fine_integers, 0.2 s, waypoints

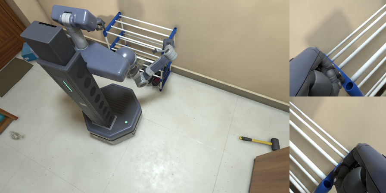R 472 -326 624, 40 22 -89, 86 25 45, 0, tips 21 43 81, 18 43 123, 6 43 75, -10 40 66, -23 38 60. L 523 220 625, 35 -29 -89, -79 42 -44, 0, tips 21 -44 81, 18 -43 123, 6 -44 74, -10 -40 66, -22 -39 60. Base. Camera -450 -564 1586, 43 21 -88, 35 -93 -5
47238,-32562,62366,16935,23212,6250,0,2144,4349,8054,1803,4280,12273,605,4322,7463,-1005,4025,6606,-2259,3843,6007,52309,22038,62483,-14777,25098,-6489,0,2062,-4388,8058,1810,-4279,12268,626,-4375,7436,-975,-4047,6628,-2238,-3898,5985,0,0,0

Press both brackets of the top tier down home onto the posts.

47323,-32557,62997,16940,23208,6251,0,2216,4431,8102,1803,3980,12073,603,4322,7455,-1007,4025,6597,-2247,3833,6056,52367,21947,63204,-14780,25102,-6486,0,2060,-4416,8069,1798,-4082,12185,660,-4332,7396,-969,-4035,6658,-2237,-3810,6052,2,0,1
